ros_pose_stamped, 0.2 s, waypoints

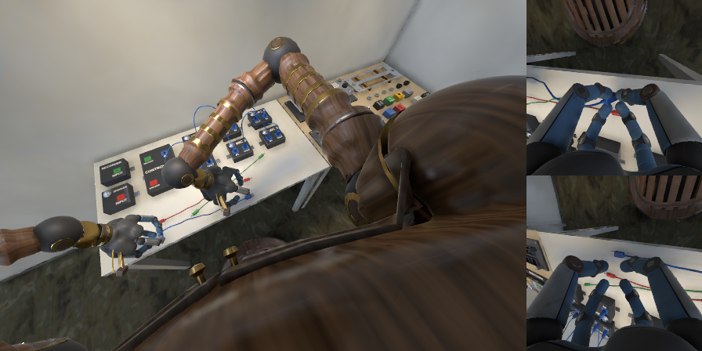R 387 -66 109, 0 -46 -89, 70 63 -33, 37, tips 0 -28 179, 28 0 179, 0 28 179, -28 0 179. L 376 284 59, -1 -30 -96, -71 68 -20, 19, tips 0 18 176, 20 2 177, -2 -21 177, -17 0 175. Base. Camera 93 -26 758, 42 -22 -88, -46 -89 0
right_pose: {position: {x: 0.3870, y: -0.0656, z: 0.1090}, orientation: {x: 0.367, y: 0.899, z: -0.221, w: 0.089}}
right_gripper: {position: 0.0366}
right_thumb: {thumb_x: 0.0000, thumb_y: -0.0283, thumb_z: 0.1788}
right_index: {index_x: 0.0280, index_y: 0.0003, index_z: 0.1789}
right_middle: {middle_x: 0.0002, middle_y: 0.0279, middle_z: 0.1792}
right_ring: {ring_x: -0.0281, ring_y: 0.0002, ring_z: 0.1790}
left_pose: {position: {x: 0.3760, y: 0.2838, z: 0.0586}, orientation: {x: 0.379, y: -0.913, z: 0.137, w: 0.061}}
left_gripper: {position: 0.0189}
left_thumb: {thumb_x: 0.0000, thumb_y: 0.0176, thumb_z: 0.1764}
left_index: {index_x: 0.0201, index_y: 0.0021, index_z: 0.1771}
left_middle: {middle_x: -0.0020, middle_y: -0.0209, middle_z: 0.1771}
left_ring: {ring_x: -0.0165, ring_y: -0.0001, ring_z: 0.1753}
base: {forward: 0.0000, left: 0.0000, turn_left: 0.000}

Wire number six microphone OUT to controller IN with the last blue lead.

right_pose: {position: {x: 0.3843, y: -0.0458, z: 0.0999}, orientation: {x: 0.358, y: 0.875, z: -0.300, w: 0.124}}
right_thumb: {thumb_x: 0.0000, thumb_y: -0.0289, thumb_z: 0.1792}
right_index: {index_x: 0.0281, index_y: 0.0003, index_z: 0.1788}
right_middle: {middle_x: 0.0002, middle_y: 0.0280, middle_z: 0.1791}
right_ring: {ring_x: -0.0282, ring_y: 0.0002, ring_z: 0.1790}
left_pose: {position: {x: 0.3777, y: 0.2793, z: 0.0608}, orientation: {x: 0.377, y: -0.898, z: 0.211, w: 0.088}}
left_gripper: {position: 0.0150}
left_thumb: {thumb_x: 0.0000, thumb_y: 0.0175, thumb_z: 0.1764}
left_index: {index_x: 0.0165, index_y: 0.0004, index_z: 0.1756}
left_middle: {middle_x: 0.0003, middle_y: -0.0170, middle_z: 0.1753}
left_ring: {ring_x: -0.0163, ring_y: -0.0001, ring_z: 0.1751}
base: {forward: 0.0000, left: 0.0001, turn_left: 0.000}
